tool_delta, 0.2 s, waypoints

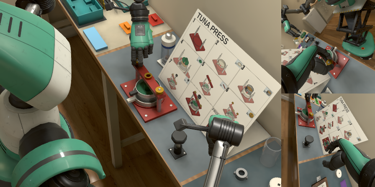R 187 872 608, 0 100 -1, 22 1 98, 34, tips 15 22 124, 23 71 126, 6 71 125, -10 40 66, -21 39 60. L -22 918 1004, 0 100 0, -5 0 100, 17, tips 20 -31 124, 25 -62 125, 4 -63 125, -9 -40 60, -21 -40 54. Base. Camera 1041, -1 74 68, 100 1 0

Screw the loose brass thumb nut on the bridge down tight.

R500499500500500500499t500499500m500500499r500501499l501500499 L501500499500499484485t496467485i496517494m501515494r499499497l500500499 B500500500
